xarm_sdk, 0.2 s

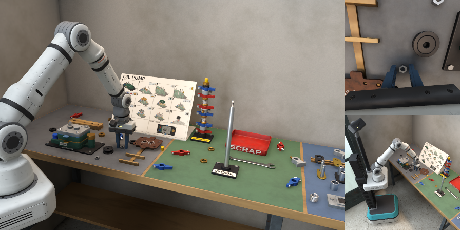R 572 157 813, 0 1 -100, -62 79 1, 28. Base. Camera -112 -967 1459, 62 70 -35, 76 -65 3
arm.set_servo_cartesian([571.8, 157.0, 812.7, 179.7, 0.2, -141.9])
arm.set_gripper_position(216)
base.move(0.0, 0.0, 0.0)

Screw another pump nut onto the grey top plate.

arm.set_servo_cartesian([571.9, 156.7, 812.5, 179.7, 0.2, -141.9])
arm.set_gripper_position(0)
